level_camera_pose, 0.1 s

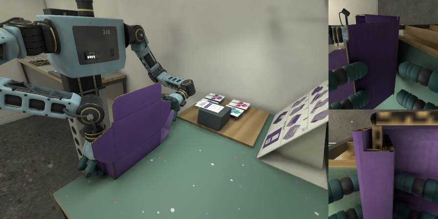R -186 423 386, 0 100 0, 61 0 79, 16, tips 19 -17 109, 19 15 107, -19 15 107, -19 -17 109. L 0 349 627, -58 32 -74, 20 95 26, 30, tips 19 23 110, 19 -23 109, -19 -23 109, -19 23 109. Base. Camera 416, 1 45 89, 100 -3 0
R453606346500600500561500579016t500500500i500500500m500500500r500500500 L500587407442532426520595526030t500500500i500500500m500500500r500500500 B500500500

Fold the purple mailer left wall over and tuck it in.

R453607346500600500561500579018t500501499i500503503m500502503 L497588402443537427523593530030
